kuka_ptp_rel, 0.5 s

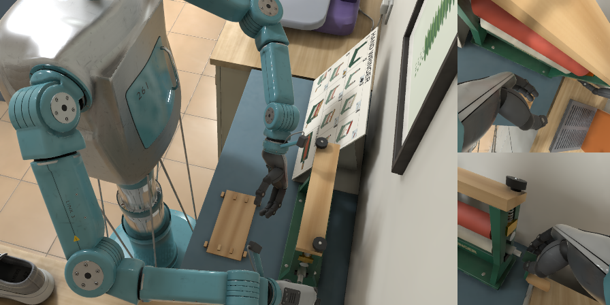R joints 28 38 -27 77 59 -47 15, 548 -278 114, 3 42 -91, 100 0 3, 17, tips 15 31 124, 24 63 126, 6 62 125. L joints 67 17 -100 80 95 -31 118, 420 -109 153, -23 -95 -20, -35 -11 93, 44, tips 15 -17 124, 23 -76 125, 6 -77 125. Torso joints 503. Base. Camera 506 -688 1145, -17 57 -80, 96 29 0

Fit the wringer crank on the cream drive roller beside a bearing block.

R: PTP_REL {A1 0.00, A2 -1.77, A3 -0.88, A4 1.65, A5 -3.94, A6 -0.41, A7 3.74}
R: GRIP(1.9)
L: GRIP(44.2)
